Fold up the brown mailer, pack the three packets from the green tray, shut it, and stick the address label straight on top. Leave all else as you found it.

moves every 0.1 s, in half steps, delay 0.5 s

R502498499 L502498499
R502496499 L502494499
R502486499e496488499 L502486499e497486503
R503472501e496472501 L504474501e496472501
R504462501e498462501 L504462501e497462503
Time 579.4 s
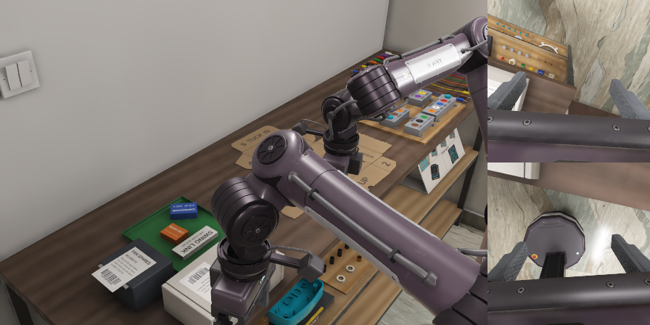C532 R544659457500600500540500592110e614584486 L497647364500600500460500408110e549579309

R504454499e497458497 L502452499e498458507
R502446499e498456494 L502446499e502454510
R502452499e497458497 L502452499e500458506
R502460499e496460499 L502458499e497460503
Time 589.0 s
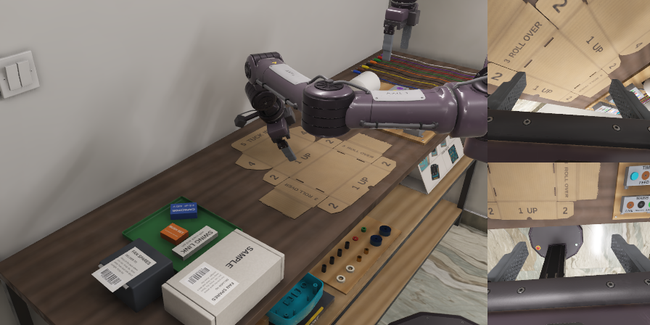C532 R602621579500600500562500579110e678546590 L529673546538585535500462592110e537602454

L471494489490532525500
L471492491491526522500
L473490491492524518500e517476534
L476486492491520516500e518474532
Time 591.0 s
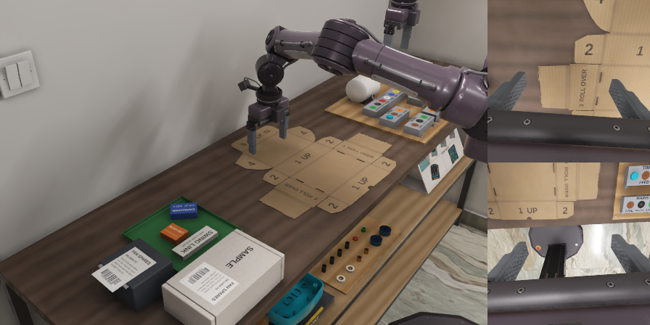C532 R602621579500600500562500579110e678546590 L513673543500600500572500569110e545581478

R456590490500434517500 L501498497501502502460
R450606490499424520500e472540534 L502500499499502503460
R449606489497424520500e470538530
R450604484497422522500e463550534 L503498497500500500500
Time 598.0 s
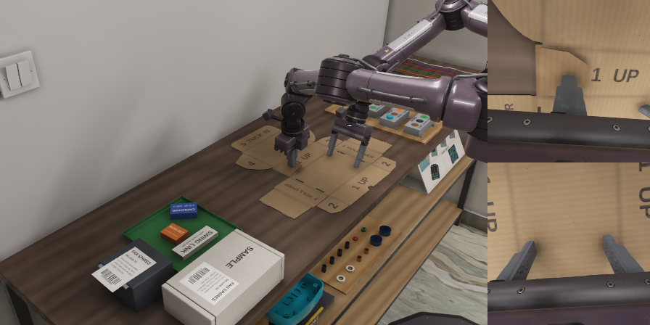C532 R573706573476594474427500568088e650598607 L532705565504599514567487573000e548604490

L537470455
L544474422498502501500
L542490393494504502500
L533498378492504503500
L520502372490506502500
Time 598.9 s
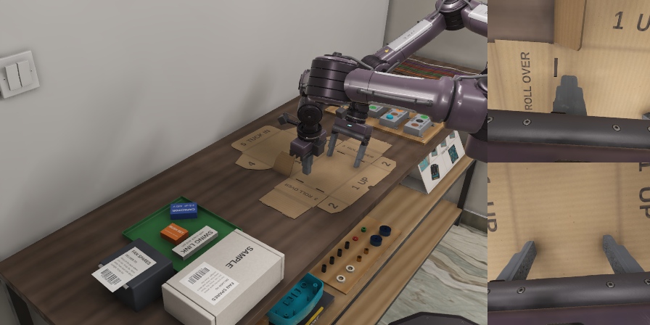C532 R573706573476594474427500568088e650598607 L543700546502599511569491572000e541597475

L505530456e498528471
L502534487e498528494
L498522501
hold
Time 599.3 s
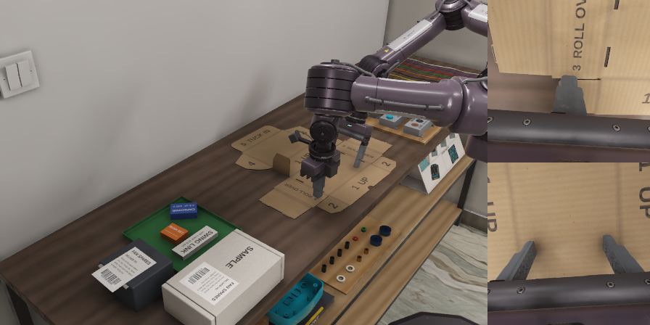C532 R573706573476594475427500568088e650598607 L547701518500600503572498570000e537594456

hold
L505502509
L509500514
L509500514
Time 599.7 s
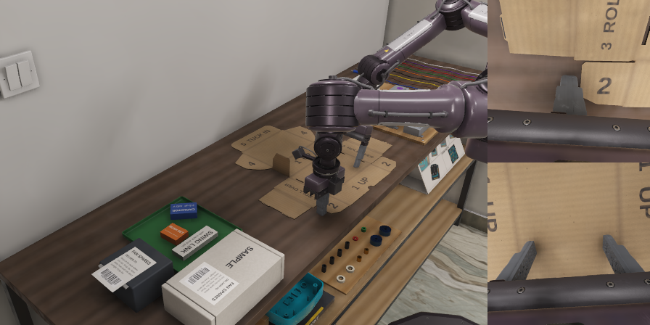C532 R573706573476594475427500568088e650598607 L548707509500600500573500569000e537598448

L504500505503500503500
L504500505512500510500
L504498505521500518500
L502498506527502522500
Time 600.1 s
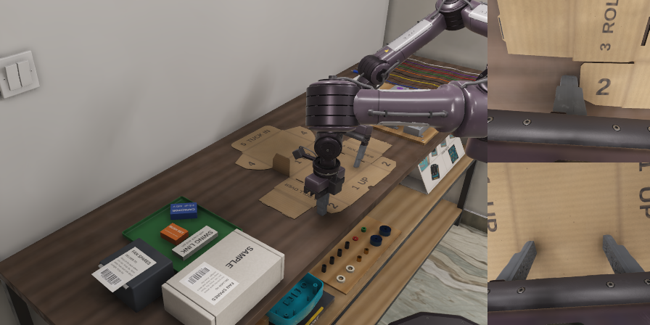C532 R573706573476594475427500568088e650598607 L549707510500600500573500569000e537599449

L504498505526500520500
L504496505522492507500
L506496504516486492500
L506494504519484482500
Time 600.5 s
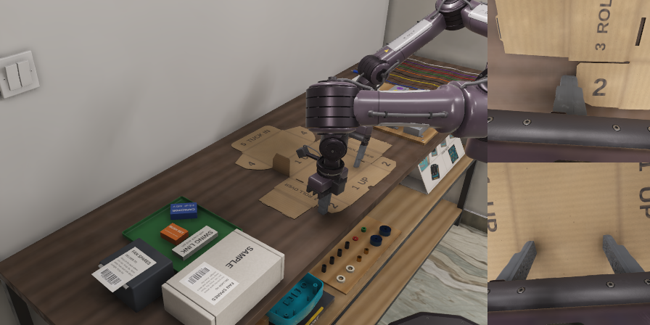C532 R573706573476594475427500568088e650598607 L549707511493600506572501569000e537599448

L506492504520484480500
L506486504516490486500
L507482508509498490500
R504524499500500500500 L511476513505504485500
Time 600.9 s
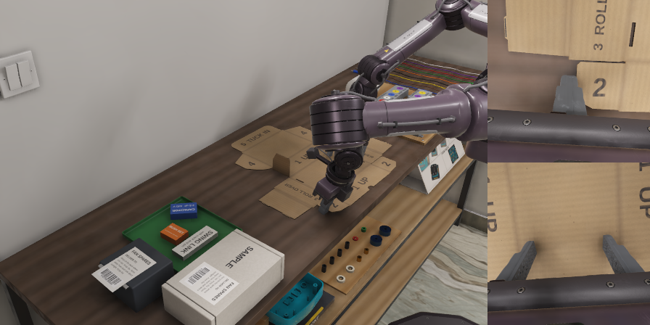C532 R573706573477594475427500568088e650598607 L549706511483596522570496572000e538601437

L518470519505508477500
L525468527503512473500
L530470536499514475500
L536478542493512481500e482482557
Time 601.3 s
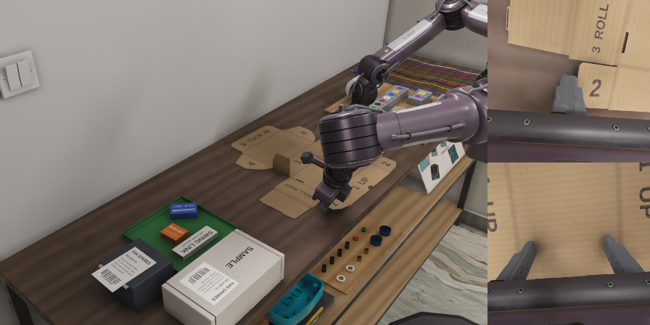C532 R573706573477594475427500568088e650598607 L550704511491594532561480576000e541602426

L540484545488510491500
L542496545489506500500
L542508545489502506500
L537522538489500510500
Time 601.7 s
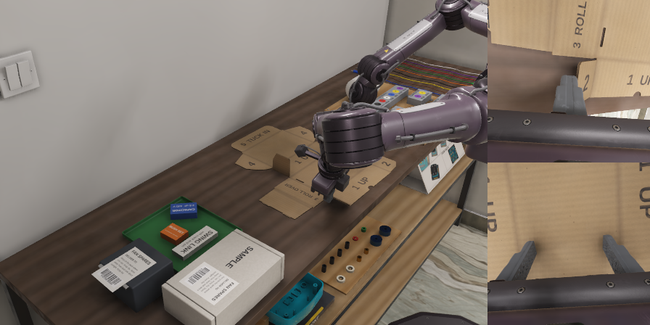C532 R573706573477594475426500568088e649598607 L553698515508593535562468572000e542600424

L531532533488500513500
L521536524488500513500
L514532514489500510500
L505524507492500507500
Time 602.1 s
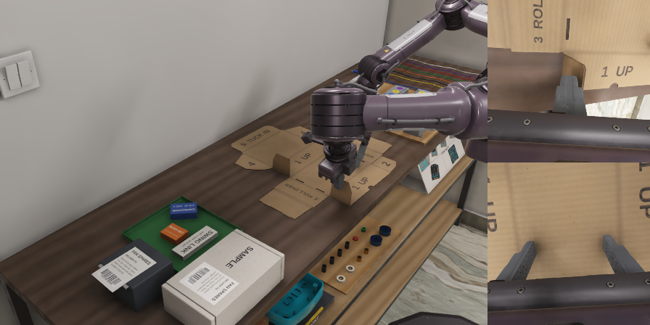C532 R573706573476594475426500568088e650598607 L562696525515595526565470570000e538597439

L501516504495500504500
L500508500
hold
hold
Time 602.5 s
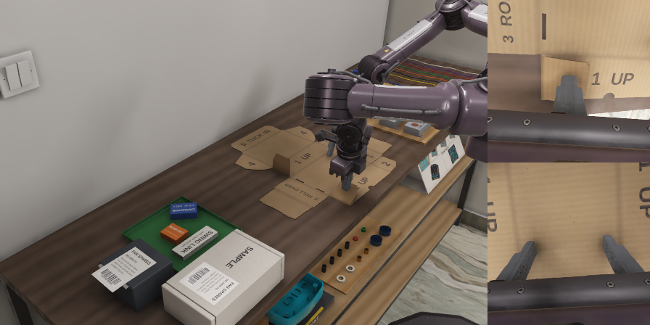C532 R573706573476594474426500568088e650598607 L568702531506598517567483572000e537599458

L509486490500486500500
Re494514500 L523472481497470499500e500486494
L532476476497454497500e500492500
L537488474494440496500
L539496479494432496500
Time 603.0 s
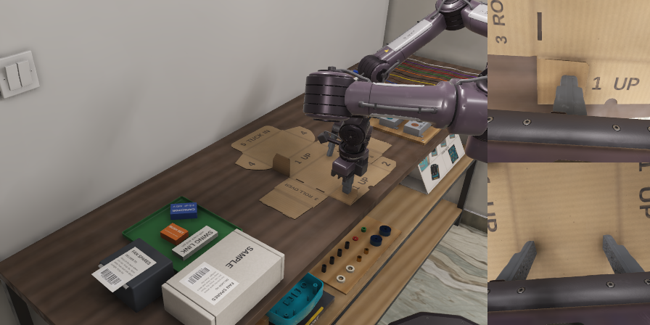C532 R573706573476594474426500568088e650598607 L569705532503599514567488573000e538600464

L540500492494430496500
L536500512494430496500
L535502526494430496500e517516558
L535504532494430496500e523516564
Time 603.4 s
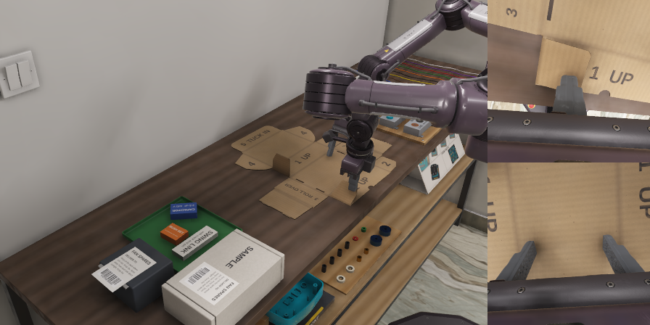C532 R573706573476594474426500568088e650598607 L573701528501599513550488586000e538599463

L536502536494430496500e522506562
L537502533494430496500e527498563
L535504532494432496500e531492561
L529512528497442497500e529496551
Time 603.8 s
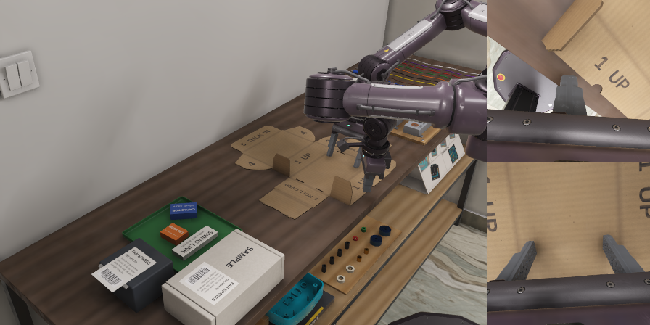C532 R573706573476594474426500568088e650598607 L582700527499600509499491600000e539603469

L521520522497454497500e520512533
L511528513499474498500e513520519
L503532503500492500500
L499520498
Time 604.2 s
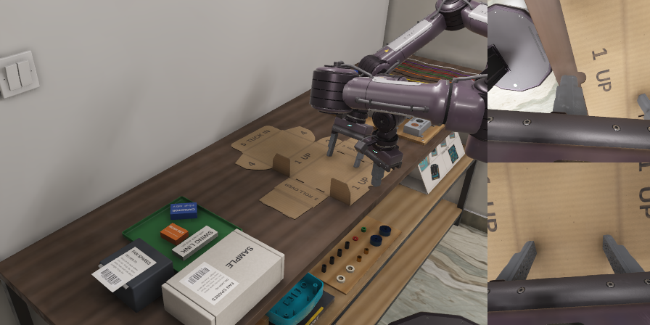C532 R573706573476594474426500568088e650599607 L590701535499600503448497585000e544605483

hold
hold
L491502505
L483500512
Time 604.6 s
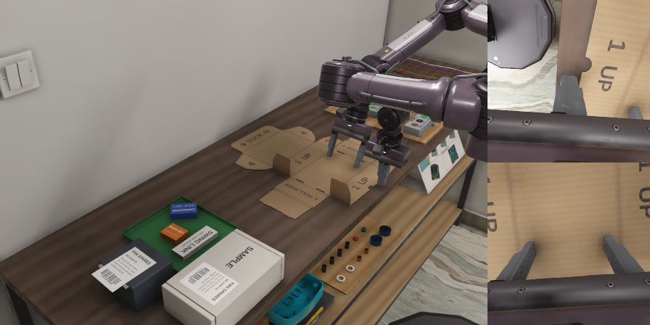C532 R573706573476594474426500568088e650599607 L595705540500600500422500563000e549606492

L485500512502500499500
L495500504503500497500
L495500504514498491500
L495498504524498483500
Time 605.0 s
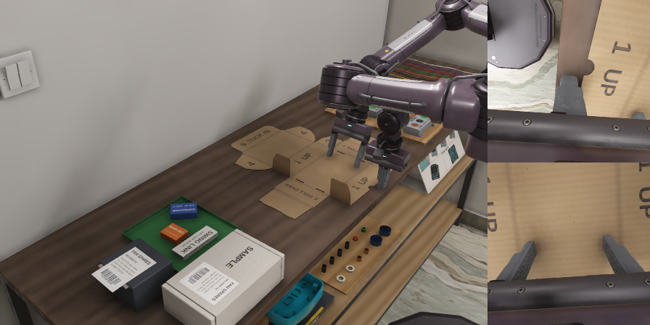C532 R573706573476594474426500568088e650599607 L595707540500600500422499562000e549608492

L495498504529500479500
L495498504529502479500
L492498503523506492500
L492496503516514509500
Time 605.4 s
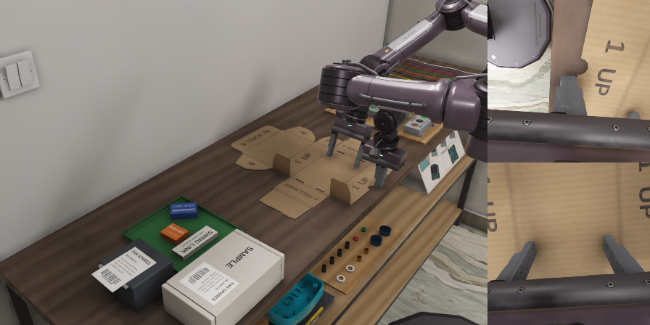C532 R573706573476594474426500568088e650599607 L594707541501600500422501562000e549608491

L492494503518518519500
L492492503521516522500e495488491
L492488503523510523500e497490492
L493486505523502523500e495496493
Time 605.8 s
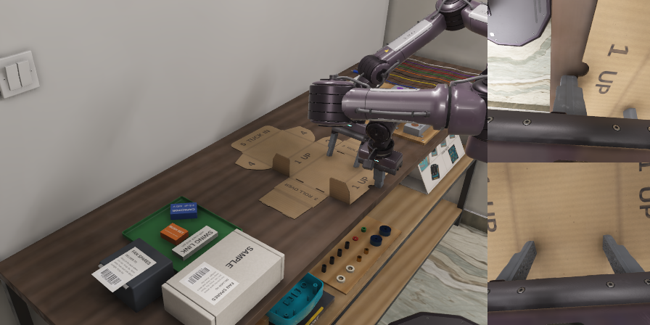C532 R573706574476594474427500568088e650599607 L594707541516597519422501563000e541610474

L492480507523498522500e499494498
L488476508519496523500e500498506
L485472512511494519500e504494518
L484472514505494515500
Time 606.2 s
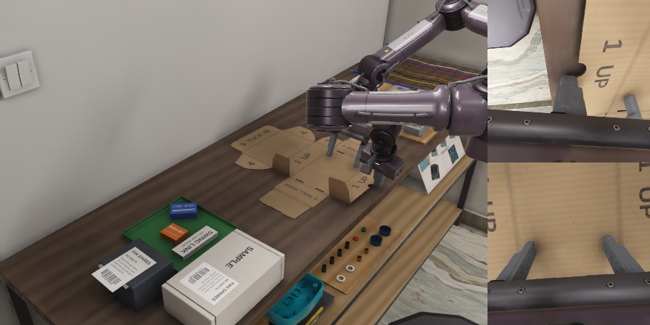C532 R573706574476594474427500568088e650599607 L593706541509595530431484570000e540609471

L483474517502492510500
L483474519498492507540
L490464512496494499540
L496458506493494492540
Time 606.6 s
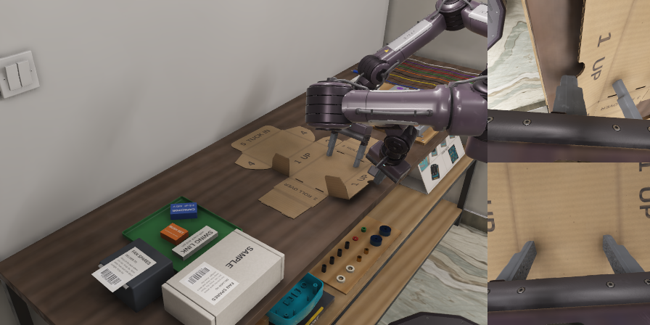C532 R572706574476594475427500568088e650599607 L592703542493589545436462566000e540609471

L499470503492496488540
L498494501488500485540
L495518504486500484540
L493536505486500484540
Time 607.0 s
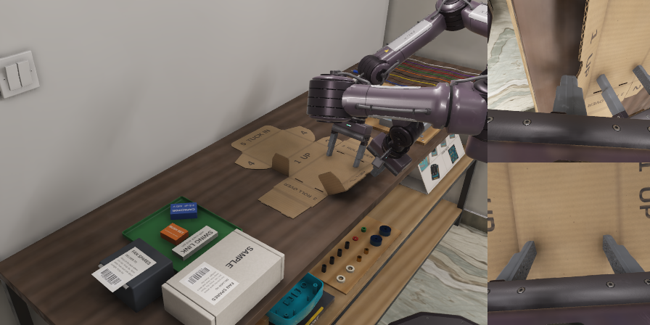C532 R572706574476594475427500568088e650599607 L589697544484588544435457563000e541607476

L494546506490500489540e501518504
L490546508494500494529
L487532511500500500500
L483514512503500503500
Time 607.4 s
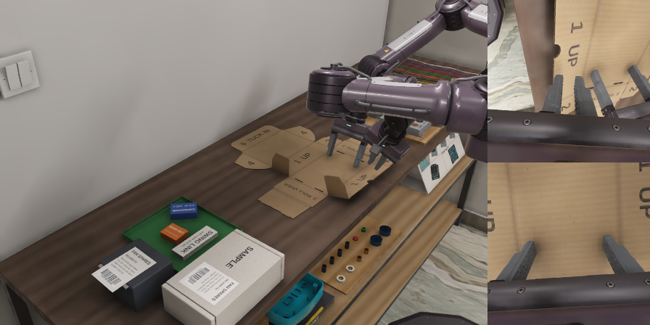C532 R572706574476594474427500568088e650599607 L589692545491592537430467564021e541604475

L482492515510500509500
L479474518516500515500
L478466521514500516500
L474464522510500511500
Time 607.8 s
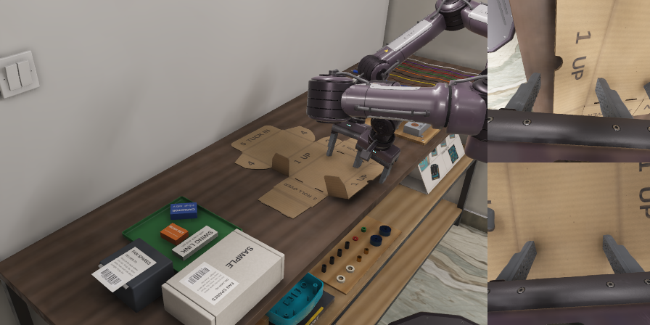C532 R572706574476594474427500568088e650599607 L587701547499596529428479566079e541608476

L466472529500498500500
L461484533490498489500
L463504534482498481500
L468524529479498476500e513504529
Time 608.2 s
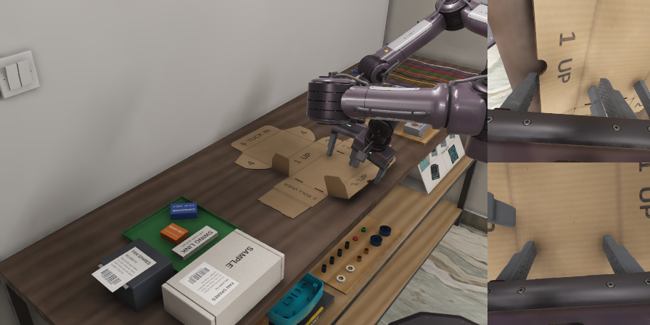C532 R572706574476594474427500568088e650599607 L583700550493593536430470564080e541607475

L476540521479500476500
L483548517479500478500
L489544510482500481500
L492536507486498486500
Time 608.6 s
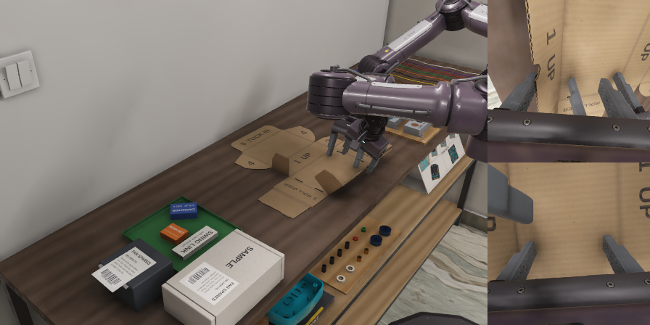C532 R572706574476594474427500568088e650599607 L578694555493593535430470565080e541604475

L494526502
L496520499
L497522499
L497520499497500497500
